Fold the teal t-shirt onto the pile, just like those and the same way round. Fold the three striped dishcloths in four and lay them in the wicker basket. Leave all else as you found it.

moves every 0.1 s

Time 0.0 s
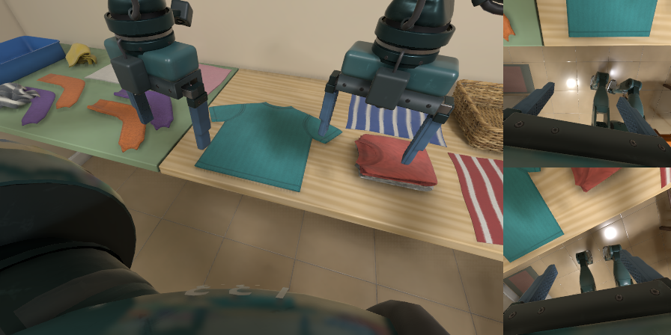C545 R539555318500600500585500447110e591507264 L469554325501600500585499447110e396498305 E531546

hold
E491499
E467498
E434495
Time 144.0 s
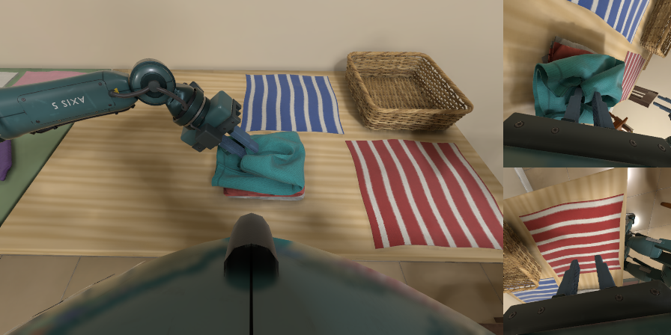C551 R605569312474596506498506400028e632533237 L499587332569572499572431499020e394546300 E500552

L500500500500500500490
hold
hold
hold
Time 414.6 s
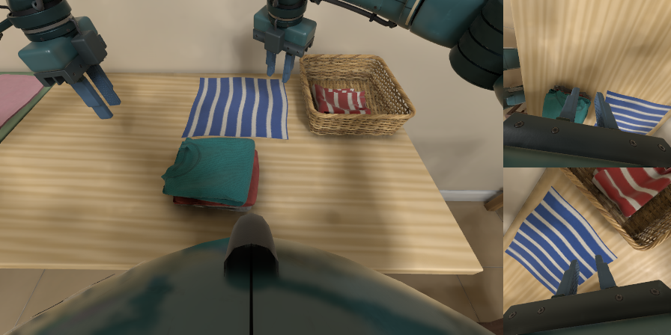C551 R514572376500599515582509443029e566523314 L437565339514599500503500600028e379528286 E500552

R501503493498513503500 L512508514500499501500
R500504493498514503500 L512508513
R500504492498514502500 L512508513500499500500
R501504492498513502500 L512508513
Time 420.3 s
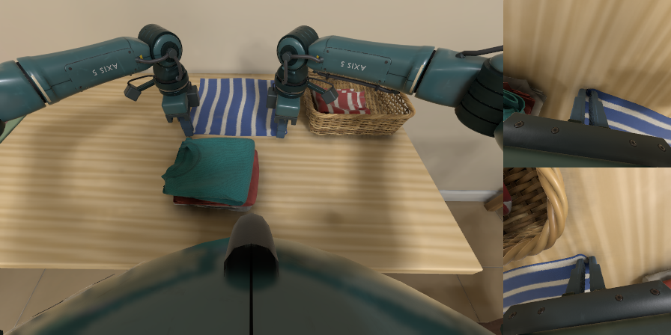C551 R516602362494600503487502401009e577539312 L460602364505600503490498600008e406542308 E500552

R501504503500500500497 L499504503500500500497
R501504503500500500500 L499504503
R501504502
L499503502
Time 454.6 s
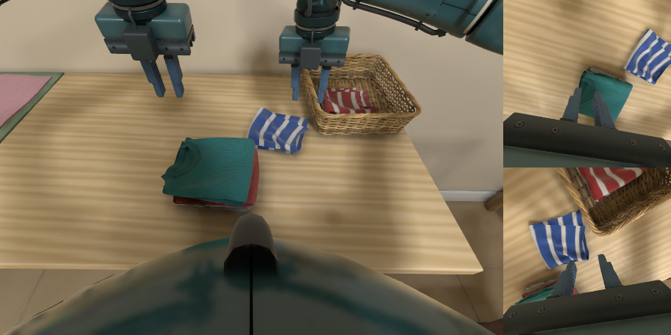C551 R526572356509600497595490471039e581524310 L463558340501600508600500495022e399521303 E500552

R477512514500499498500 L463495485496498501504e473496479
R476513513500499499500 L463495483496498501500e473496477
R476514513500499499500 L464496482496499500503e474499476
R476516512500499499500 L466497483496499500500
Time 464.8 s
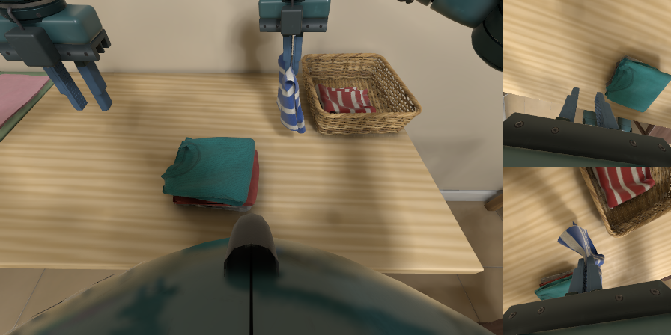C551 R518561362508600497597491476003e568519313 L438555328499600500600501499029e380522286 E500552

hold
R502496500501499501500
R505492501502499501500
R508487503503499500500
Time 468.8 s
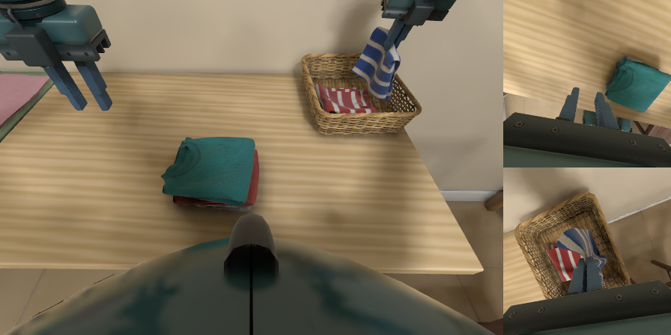C551 R578561390505596528599500483003e595523303 L438555328499600500600501499029e380522286 E500552

hold
hold
hold
hold
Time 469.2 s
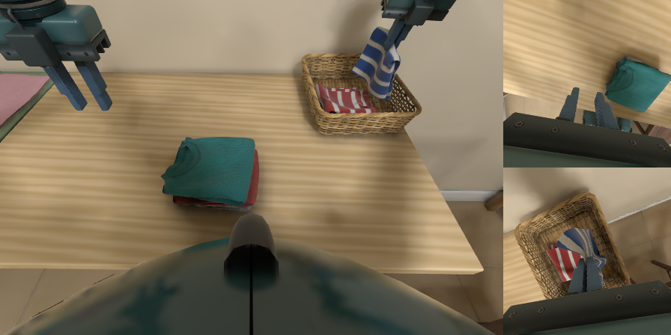C551 R578561390505596528599500483003e595523303 L438555328499600500600501499029e380522286 E500552

R501501500500503501500
R502502499500507502500
R503504498500511502500
R503504498500513502500
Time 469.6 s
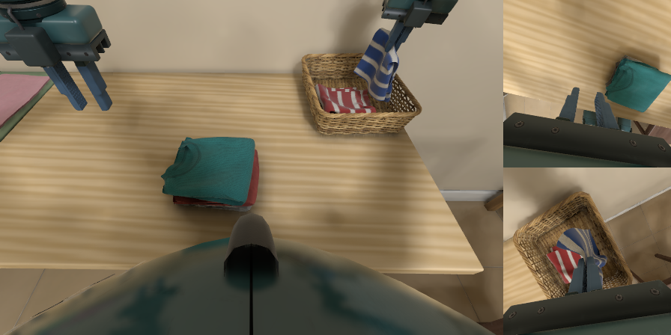C551 R579563389506596527596502472003e595523303 L438555328499600500600501499029e380522286 E500552

R503504498500513502500
R504504498500513503500
R504504498500514503500
R504504498500514503500
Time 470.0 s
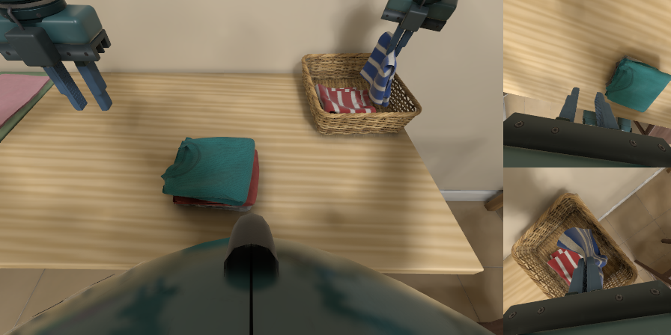C551 R580564388508596526588505453003e596524303 L438555328499600500600501499029e380522286 E500552

R503503499500512502500
R502503499500509501500
R501502499500505501500
hold
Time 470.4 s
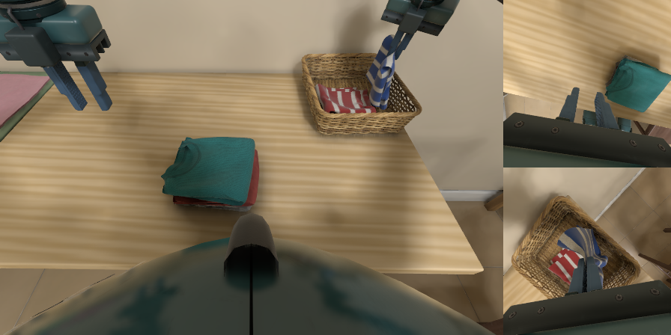C551 R581565388509597525582507444003e596524303 L438555328499600500600501499029e380522286 E500552

hold
hold
hold
hold
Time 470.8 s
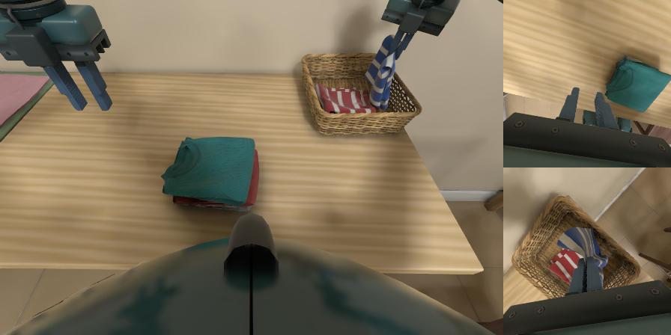C551 R581565388508597525582507444003e596524303 L438555328499600500600501499029e380522286 E500552

hold
hold
hold
hold
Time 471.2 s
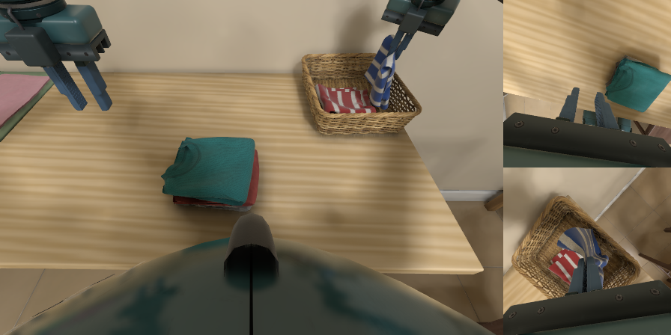C551 R581565388508597525582507444003e596524303 L438555328499600500600501499029e380522286 E500552

R499501500500500499500
R499504500
R498506500499500498500
R498508500499501497500
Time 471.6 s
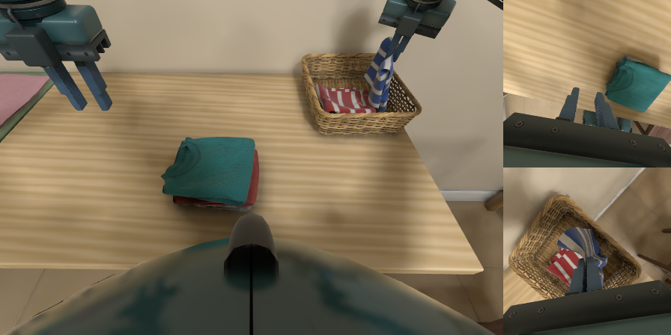C551 R580567388511597524583505444003e596525303 L438555328499600500600501499029e380522286 E500552

R497509500500500496500
R496510500500499496500
R495509501500499496500
R494508501500498496500
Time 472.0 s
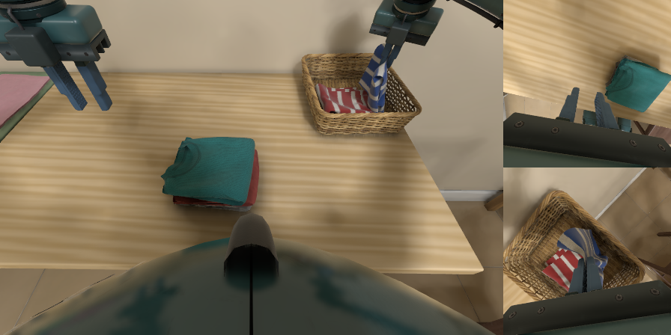C551 R579571388516596524583500445003e594526304 L438555328499600500600501499029e380522286 E500552

R493508500500497496500
R493508500499497496500
R492508501499496497500
R492507501500496497500
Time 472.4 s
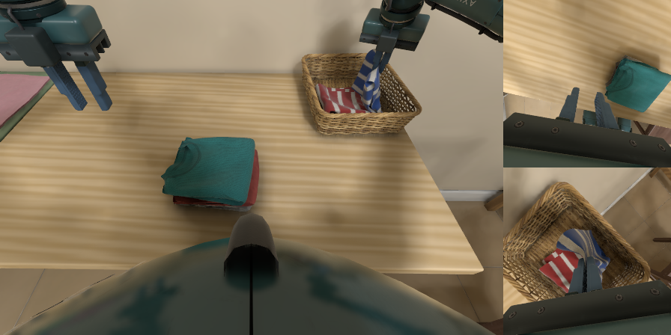C551 R576574388520595524586495449003e593527305 L438555328499600500600501499029e380522286 E500552

R491507500500496497500
R491506500499496497500
R491506501499496497500
R491507501500496497500
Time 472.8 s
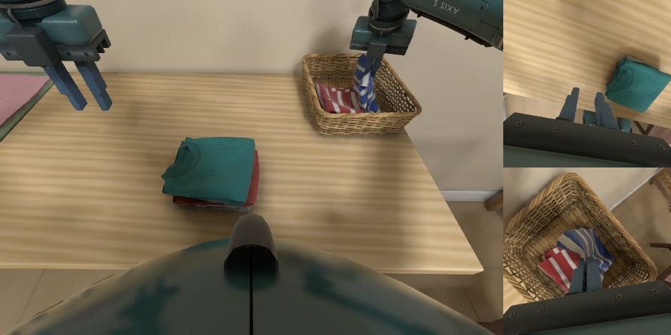C551 R572577388523594525589491455003e591528306 L438555328499600500600501499029e380522286 E500552

R491507500500495498500
R491506500499495499500
R491506500499495499500
R491507500499495499500
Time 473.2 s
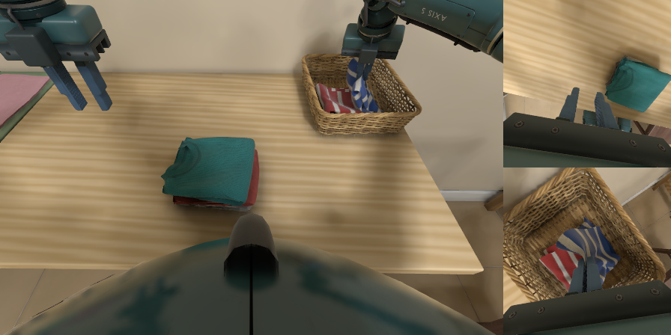C551 R568580389523594526592489461003e589529307 L438555328499600500600501499029e380522286 E500552

R491508500499495499500
R491508501499495499500
R490509501500495500500
R490509501500495501500
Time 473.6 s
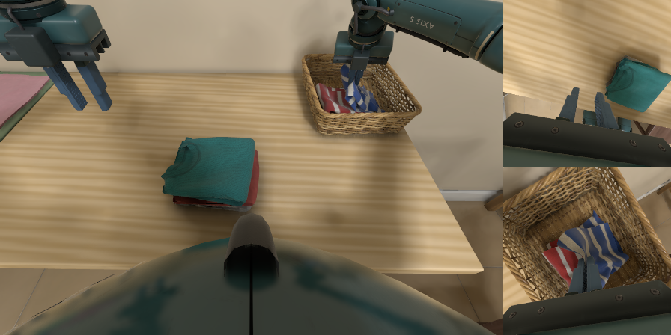C551 R564584389521594526594488468003e588530308 L438555328499600500600501499029e380522286 E500552

R491509500499495501500
R491508500499495501500
R490509500500495501500
R490509500500495502500
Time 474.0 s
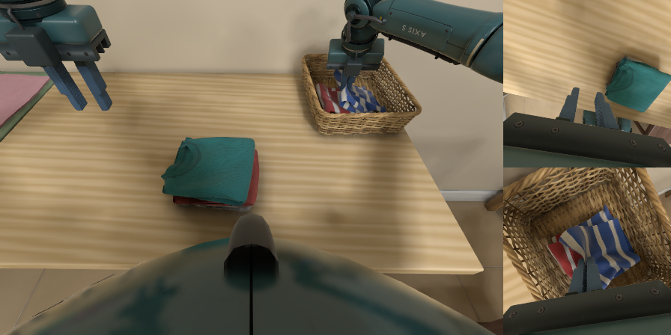C551 R560587389518595527596489475003e587532308 L438555328499600500600501499029e380522286 E500552

R491508500499495502500
R491508500499495502500
R492508500499496502500
R494507500500497502500
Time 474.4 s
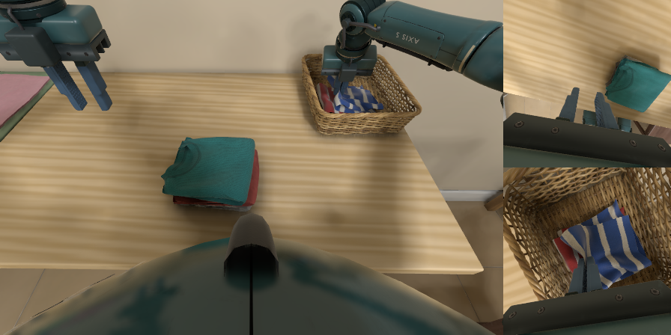C551 R556591389513595527598492481003e586534309 L438555328499600500600501499029e380522286 E500552

R495505500500497502500
R496504500500497502500
R497503500500498502500
R499502500
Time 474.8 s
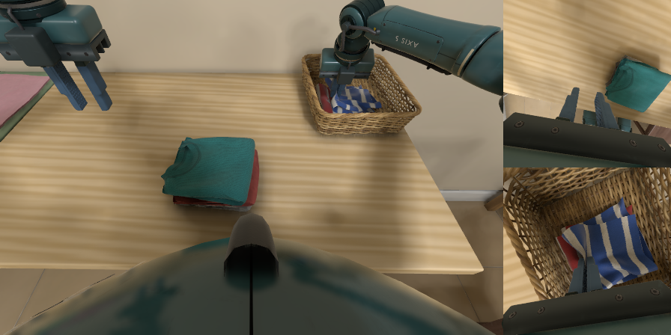C551 R555592389510596527599494484003e586535308 L438555328499600500600501499029e380522286 E500552

R499501500500499501500
hold
hold
R500500500500500501510
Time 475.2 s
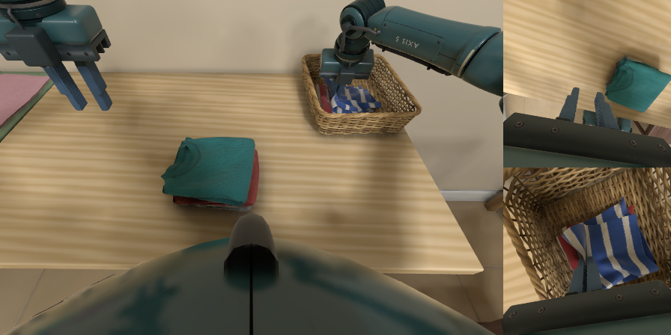C551 R555592389509596527599495485003e587535308 L438555328499600500600501499029e380522286 E500552

R499499500500500502517
R497499500
R496499500500499500510
R495499500
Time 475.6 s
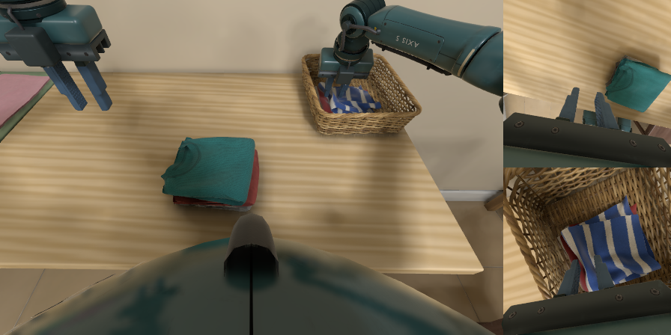C551 R553592389507596527599496486026e587536308 L438555328499600500600501499029e380522286 E500552

R495499500500500500500
R494500500
R493500500
R492500500
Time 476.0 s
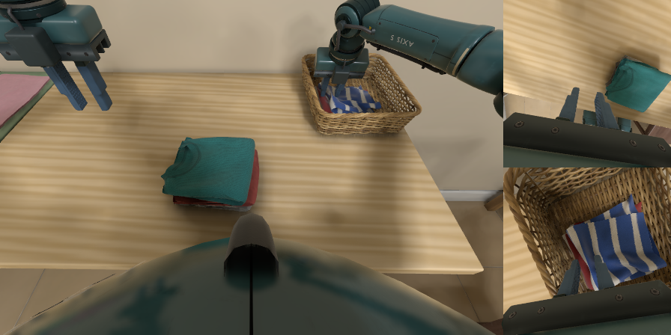C551 R551592389507596527599497486026e585535309 L438555328499600500600501499029e380522286 E500552

R493500500
R494497500
R496492500
R499485500
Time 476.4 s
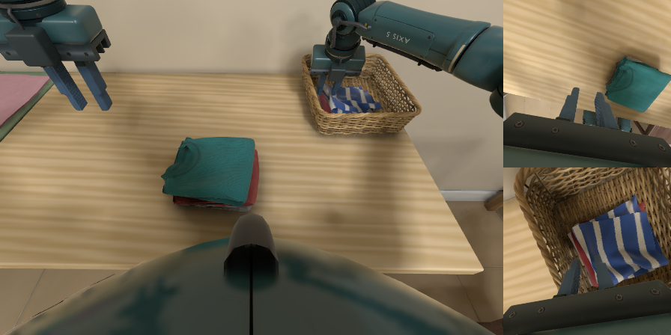C551 R548590389507596527599497486026e584535310 L438555328499600500600501499029e380522286 E500552

R503479500
R507473500
R509469499
R508467496
